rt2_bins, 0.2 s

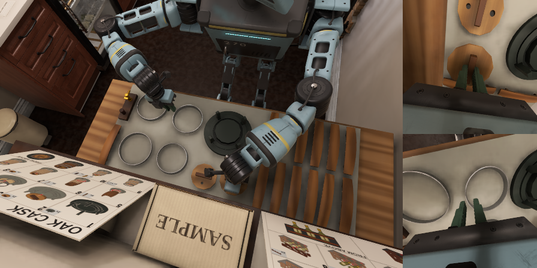R 421 -265 88, -1 21 -98, 0 98 21, 18. L 658 68 99, 0 0 -100, -100 1 0, 13. Base. Camera 790 72 929, -31 -19 -93, -27 96 -11

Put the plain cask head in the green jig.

0 128 128 128 128 128 128 214 105 119 144 128 128 128 255 128 128 128
